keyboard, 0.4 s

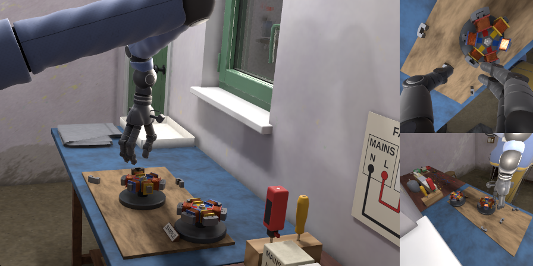R -165 550 1609, -3 100 -2, -52 -4 -85, 58, tips 0 -41 177, 15 40 178, -15 39 178. Base. Camera 690, 2 27 96, 100 -8 0

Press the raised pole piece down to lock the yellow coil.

> a5 f2 w8 i2 q34 l1
